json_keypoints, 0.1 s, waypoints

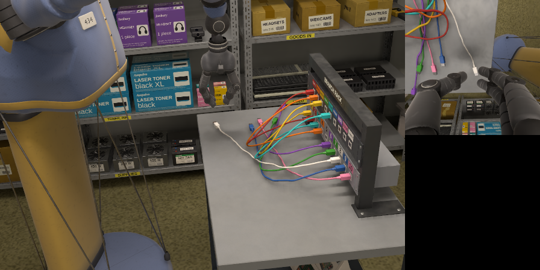R 521 73 121, -4 4 -100, -96 -26 3, 22, tips 0 -23 177, 15 22 178, -15 21 178. Base. Camera 882 -1335 802, -26 83 -49, 96 25 -7
{"arm": {"points": [525.6, 68.3, 240.7, 541.5, 78.5, 120.3, 500.7, 67.3, 121.4], "thumb": [0.0, -23.2, 176.6], "index": [15.2, 21.7, 178.3], "middle": [-15.2, 21.4, 178.3]}, "base": [0.0, 0.0, 0.000]}

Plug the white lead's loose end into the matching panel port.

{"arm": {"points": [511.7, 77.8, 173.7, 527.9, 93.0, 53.9, 491.7, 71.5, 53.7], "thumb": [0.0, -22.9, 176.5], "index": [15.2, 22.0, 177.7], "middle": [-15.2, 22.3, 178.5]}, "base": [0.1, 0.1, 0.001]}
